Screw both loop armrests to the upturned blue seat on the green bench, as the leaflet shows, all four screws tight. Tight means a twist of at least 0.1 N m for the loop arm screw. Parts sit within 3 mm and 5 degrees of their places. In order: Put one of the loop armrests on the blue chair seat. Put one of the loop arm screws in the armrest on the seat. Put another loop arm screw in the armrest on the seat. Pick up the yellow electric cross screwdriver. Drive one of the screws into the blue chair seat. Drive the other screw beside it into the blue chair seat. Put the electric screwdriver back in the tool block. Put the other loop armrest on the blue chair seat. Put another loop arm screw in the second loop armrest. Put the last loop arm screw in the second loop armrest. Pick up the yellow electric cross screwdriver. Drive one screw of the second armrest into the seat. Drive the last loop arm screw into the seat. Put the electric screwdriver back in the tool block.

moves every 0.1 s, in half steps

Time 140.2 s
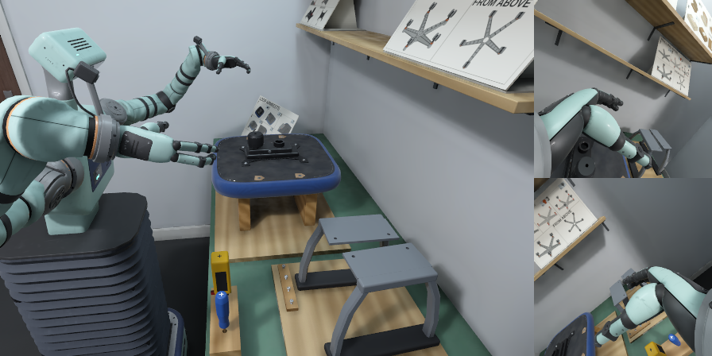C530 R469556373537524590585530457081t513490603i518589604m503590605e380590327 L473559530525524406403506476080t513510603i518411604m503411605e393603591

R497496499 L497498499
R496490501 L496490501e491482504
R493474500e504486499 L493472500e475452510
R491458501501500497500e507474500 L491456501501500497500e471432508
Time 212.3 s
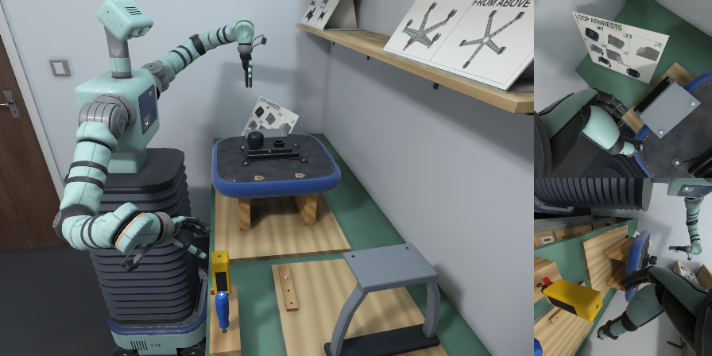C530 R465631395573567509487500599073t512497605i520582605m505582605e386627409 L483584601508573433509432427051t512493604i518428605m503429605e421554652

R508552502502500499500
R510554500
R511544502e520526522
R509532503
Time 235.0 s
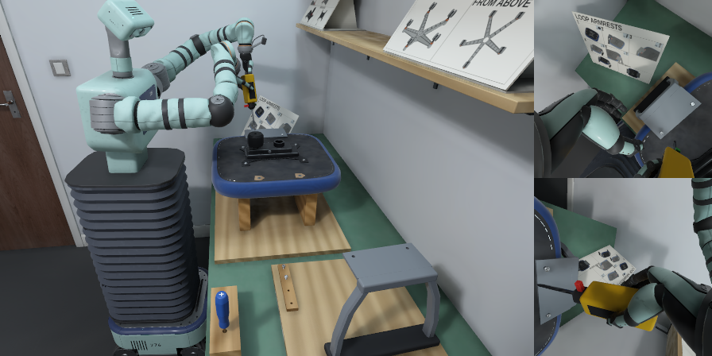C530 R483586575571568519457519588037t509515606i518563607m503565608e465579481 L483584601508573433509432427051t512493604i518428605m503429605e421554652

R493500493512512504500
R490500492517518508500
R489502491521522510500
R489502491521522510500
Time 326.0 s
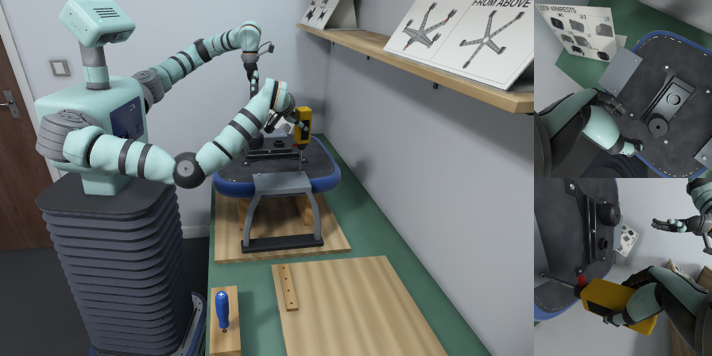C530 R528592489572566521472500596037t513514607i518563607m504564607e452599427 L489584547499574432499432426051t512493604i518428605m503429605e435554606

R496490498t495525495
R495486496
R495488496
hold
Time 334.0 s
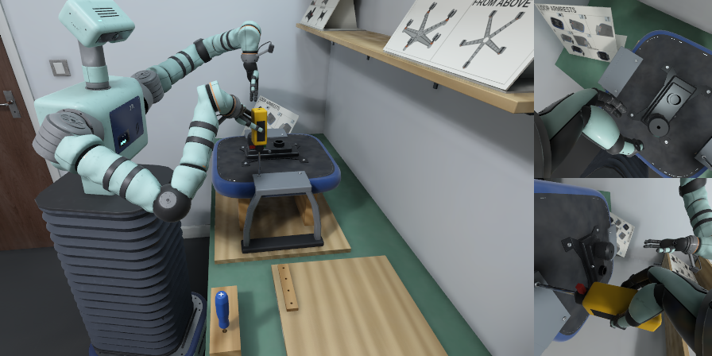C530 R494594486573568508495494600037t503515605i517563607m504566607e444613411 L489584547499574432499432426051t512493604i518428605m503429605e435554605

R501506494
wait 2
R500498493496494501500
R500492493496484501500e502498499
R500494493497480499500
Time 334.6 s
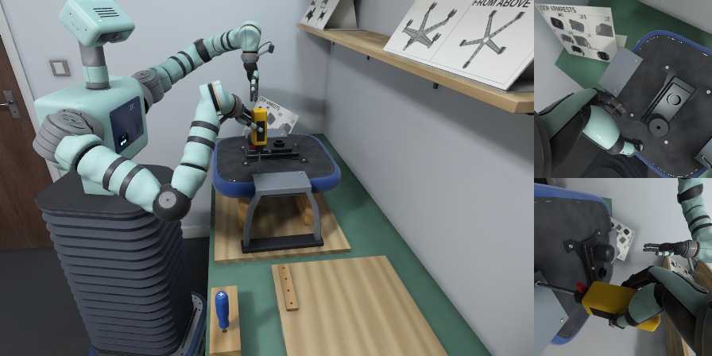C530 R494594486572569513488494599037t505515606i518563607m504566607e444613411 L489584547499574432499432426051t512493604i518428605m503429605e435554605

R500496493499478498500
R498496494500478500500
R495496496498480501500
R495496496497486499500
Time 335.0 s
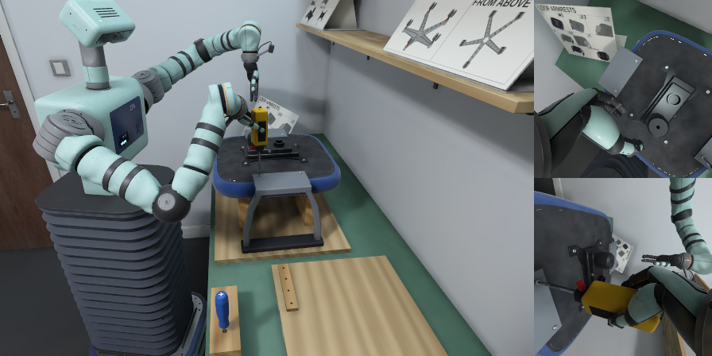C530 R494593486568569525471495596037t507515606i518563607m503565607e444612410 L489584547499574432499432426051t512493604i518428605m503429605e435554606

R498494497
R499490498500498500500
R496488498
R495490496
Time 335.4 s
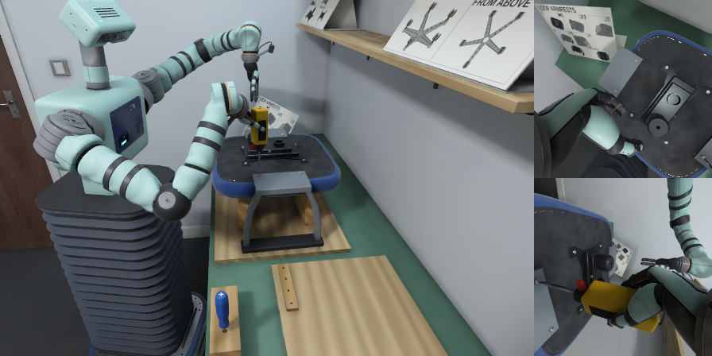C530 R495593486568569526468495595037t507515606i518563607m504565608e444611410 L489584547499574432499432426051t512493604i518428605m503429605e435554606

R496492498
hold
hold
R495482489
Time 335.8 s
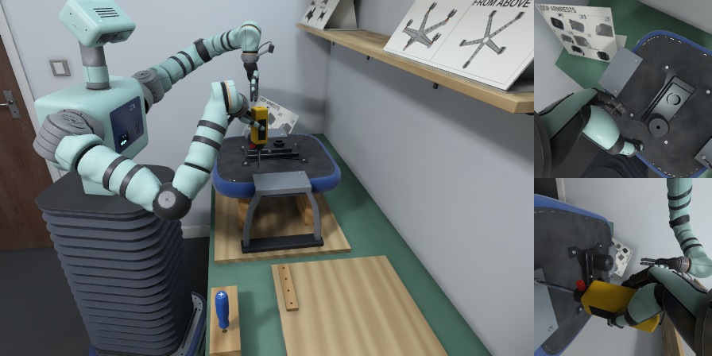C530 R495592486568569526468495595037t507515606i518563607m504565608e445611410 L489584547499574432499432426051t512493604i518428605m503429605e435554606

R490468475500502500500
R484468452
R480478429502504499500e482498452
R477496409502506499500e467516440
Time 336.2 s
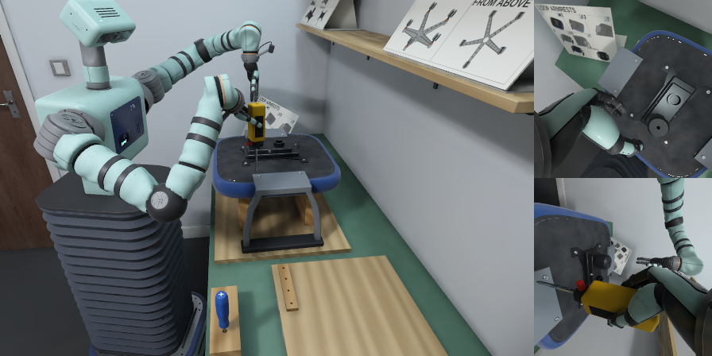C530 R492587476569568525470495595037t507515606i518563607m504565608e443608402 L489584547499573432499432427051t512493604i518428605m503429605e435554606

R474512402500506500500e453524435
R475526403500508500500
R476538408500510500500
R476548412500510500500
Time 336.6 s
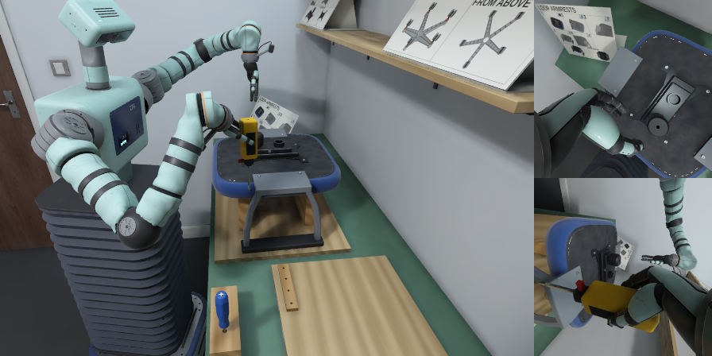C530 R487593455571568521476494597037t507515606i518563607m504565608e430615388 L489584546499574432499432426051t512493604i518428605m503429605e435554606

R478554415501510502500e426552463
R480558417501510502500e424552474
R478560418500510500500e422548478
R476558419500510500500e421544484
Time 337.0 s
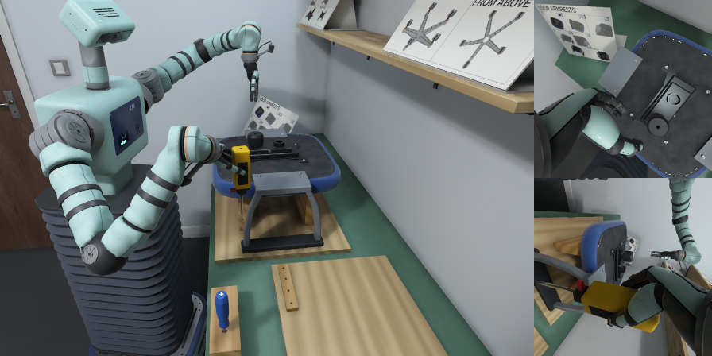C530 R483606436572567517483493598037t507515606i518563607m504565608e413626381 L489584546499574432499432426051t512493604i518428605m503429605e435554606

R477560417500510500500e423540490
R478558418498510501500e425536496
R478560418498512501500e430532500
R478560418500512500500e433530505
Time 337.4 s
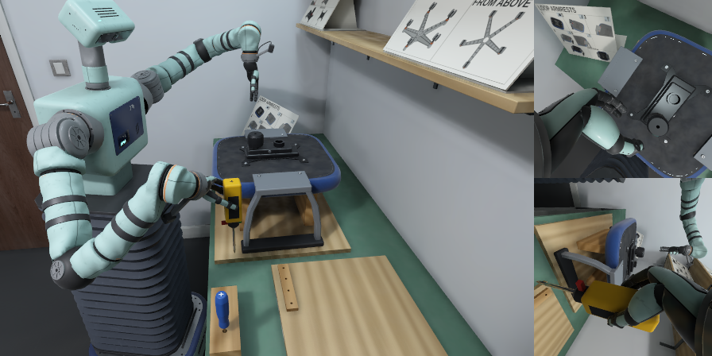C530 R478619418573567512491493599037t507515606i518563607m504565608e396635379 L489584546499574432499432426051t512493604i518428605m503429605e435554606

R479560420500510500500e440526507
R481556426500510500500e449520511
R481550433500508500500e459516511
R484538448498506501500
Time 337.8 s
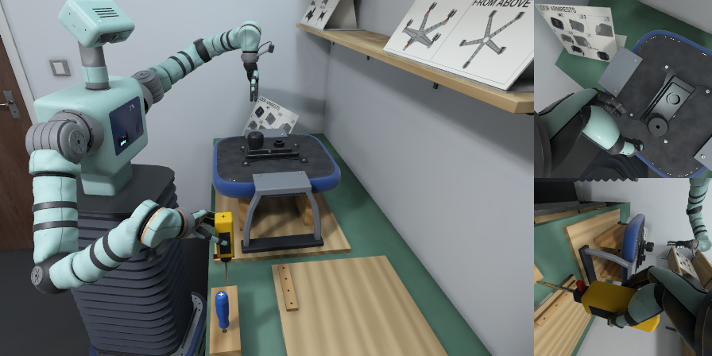C530 R475631403574567508497492600037t507515606i518563607m504565608e384640382 L489584546499574432499432426051t512493604i518428605m503429605e435554605

R489526466498506501500
R491512484
R495500496
R498496501500500500500
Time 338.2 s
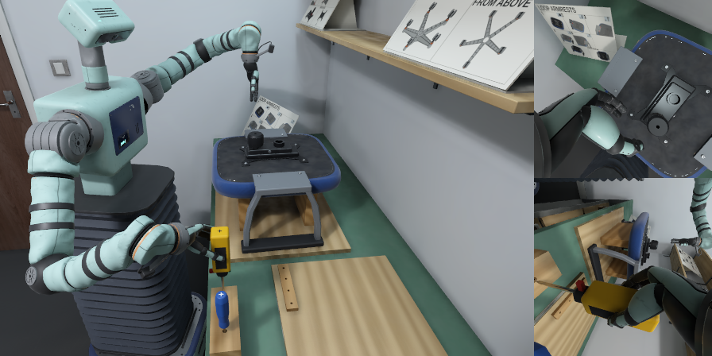C530 R473636396574567505500492600037t507515606i518563607m504565608e381640382 L489584546499574432499432426051t512493604i518428605m503429605e435554605

hold
hold
R496502501
R495508503498500501500
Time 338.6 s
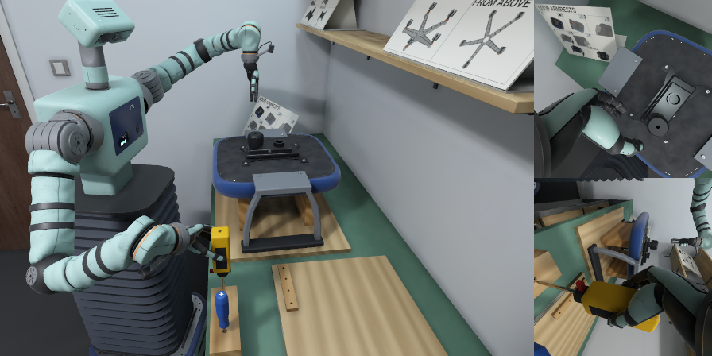C530 R474636396574567506500492600037t507515606i518563607m504565608e381641383 L489584546499574432499432426051t512493604i518428605m503429605e435554605

R497510502
R497510502
R497510502
R498512501
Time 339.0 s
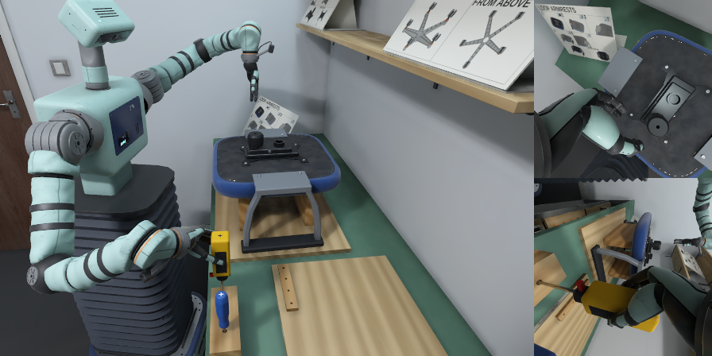C530 R473640396574568505500493600037t507515606i518563607m504565608e380642384 L489584546499574432499432426051t512493604i518428605m503429605e435554605

R498520501
R496530501
R497546499e496520527
R502546499e500522529
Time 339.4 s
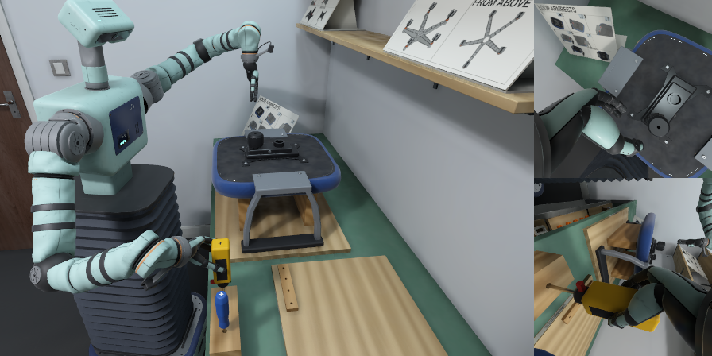C530 R473647397574567505500493600037t506515606i518563607m504566608e379645388 L489584547499574432499432426051t512493604i518428605m503429605e435554605

R499536498
R496526501
R494510502500500500500
hold
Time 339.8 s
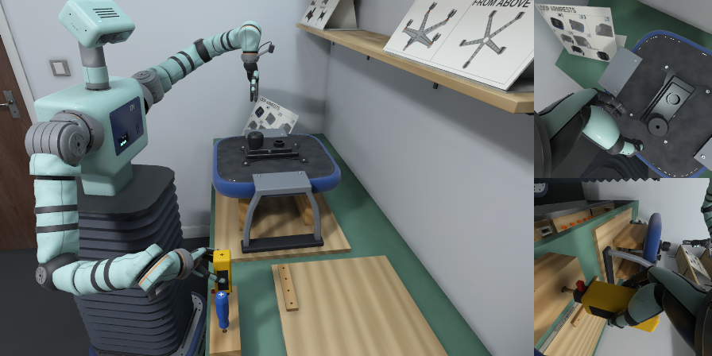C530 R473654396574567506499492600037t507515606i518563607m504565608e378647391 L489584546499574432499432426051t512493604i518428605m503429605e435554605

R498496501
hold
hold
hold
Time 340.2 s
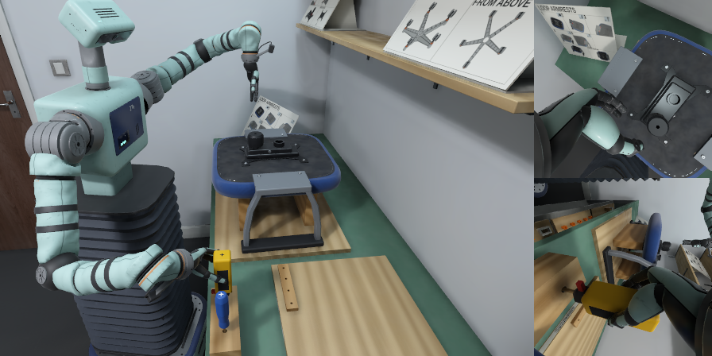C530 R473654396574568505500492600037t507515606i518563607m504565608e379647391 L489584546499574432499432426051t512493604i518428605m503429605e435554605

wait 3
R499496503t504512499i500493499m500494499
Rt501500500i500499500m500499500
Rt500499500i500501500m500501500
Rt499499500i499502500m500502500
Rt499499500i499503500m500503500
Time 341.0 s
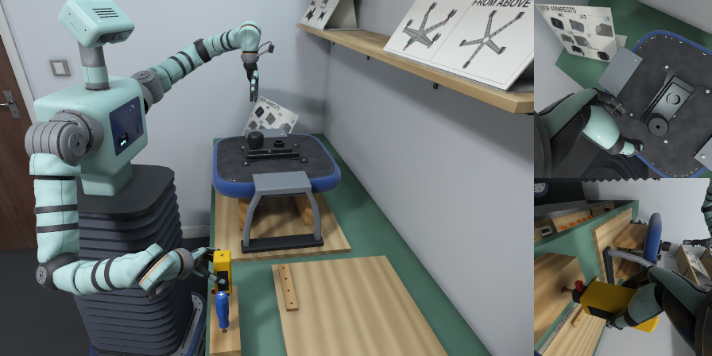C530 R473654397574568505500492600041t507512606i518564607m504567608e379647391 L489584546499574432499432426051t512493604i518428605m503429605e435554605

Rt499498499i499503499m500503499
Rt502494498i501506499m500506499
Rt504492498i502509499m501509498
R497498499t505490498i502512499m501513498
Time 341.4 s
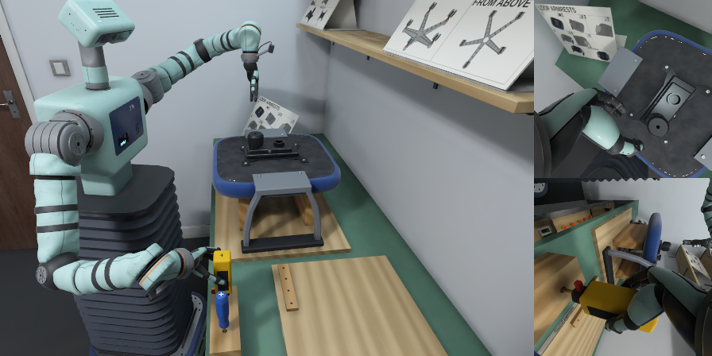C530 R474654397574568505500492600052t509507605i518570606m504573607e379647391 L489584546499574432499432426051t512493604i518428605m503429605e435554605

Rt503488499i502514499m501515498
Rt502490500i501510500m501511499
Ri501504500m501505500
Rt501498500m500499500
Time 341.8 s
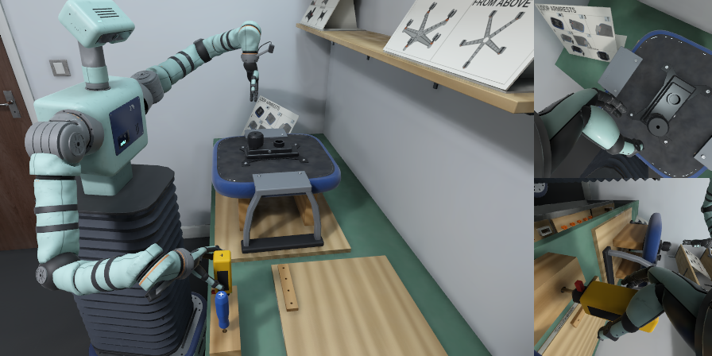C530 R473654397574568505500492600078t512495604i520583606m505587605e379647391 L489584546499574432499432426051t512493604i518428605m503429605e435554605

Ri500499500m500496500
hold
hold
hold
hold
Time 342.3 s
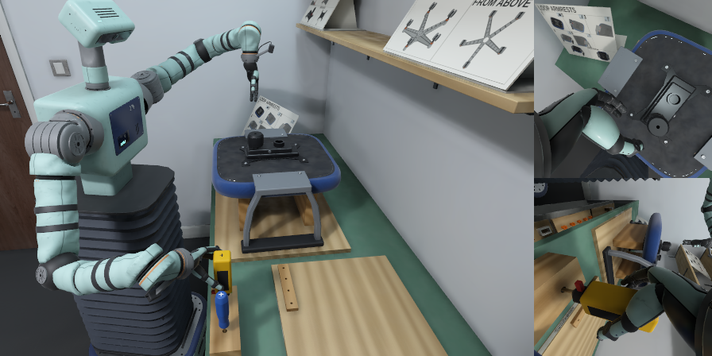C530 R473654397574568505500492600075t513495604i520583605m505583605e379647391 L489584546499574432499432426051t512493604i518428605m503429605e435554605

R490488500
R477470499
R470456499498500501500
R470448499499498503500
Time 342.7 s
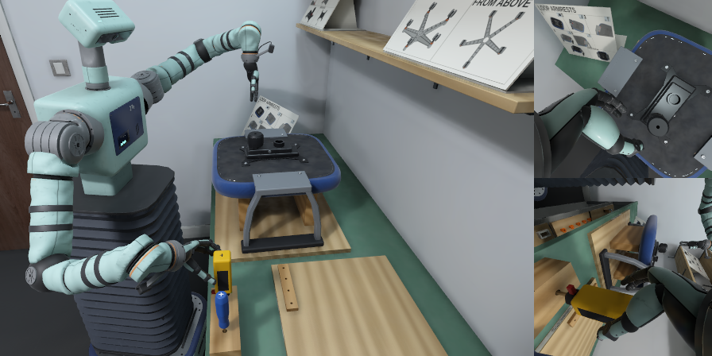C530 R470649396573568505500493600075t513495604i520583605m505583605e375645388 L489584546499574432499432426051t512493604i518428605m503429605e435554605

R476436500497498507500e496470459
R482422502495498511500e509454446
R491416504495498513500e519440436
R495418503493498515500e528432435
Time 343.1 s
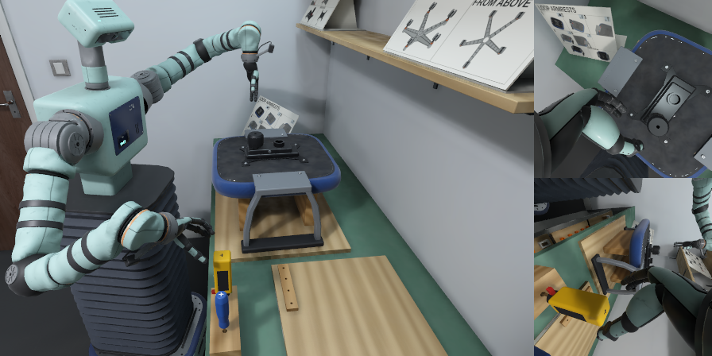C530 R466633397568574503499497600075t513495604i520583605m505583605e376635376 L489584546499574432499432426051t512493604i518428605m503429605e435554605

R498428504495496513500e529436446
R499446503497498509500
R498466501499498506500
hold
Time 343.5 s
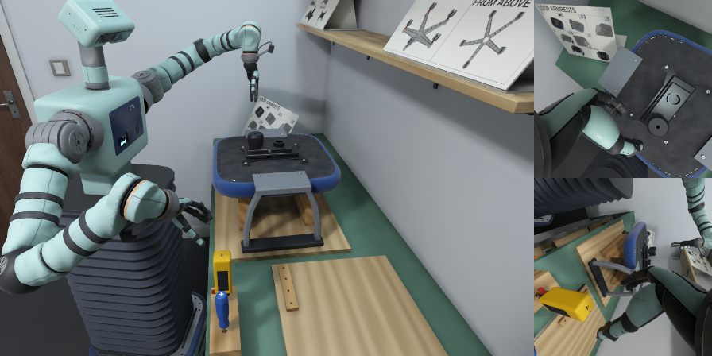C530 R465622397561579502498500600075t513495604i520583605m505583605e381624367 L489584546499574432499432426051t512493604i518428605m503429605e435554605

R498494501
hold
hold
hold
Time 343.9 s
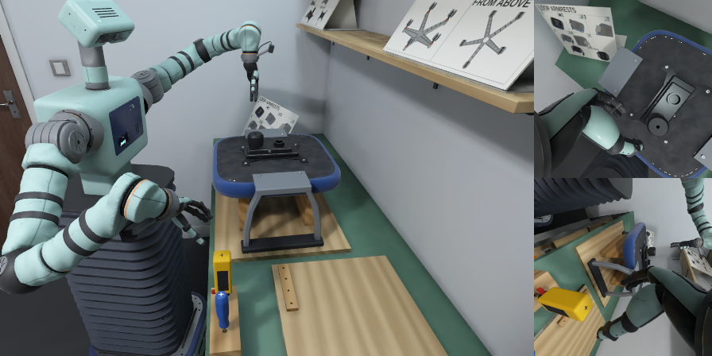C530 R465621397561579502497500600075t513495604i520583605m505583605e381623367 L489584546499574432499432426051t512493604i518428605m503429605e435554605

hold
hold
hold
hold
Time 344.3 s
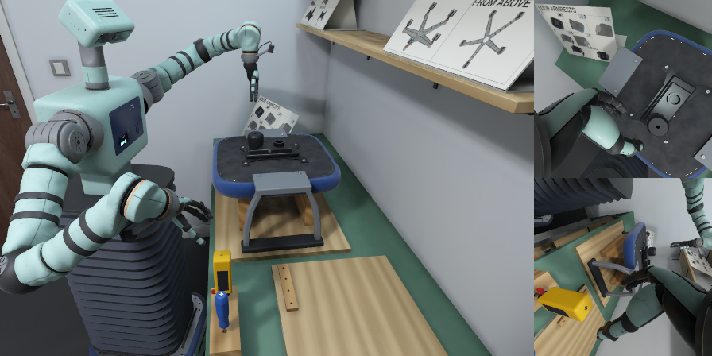C530 R465621397561579502497500600075t513495604i520583605m505583605e381623367 L489584546499574432499432426051t512493604i518428605m503429605e435554605

done
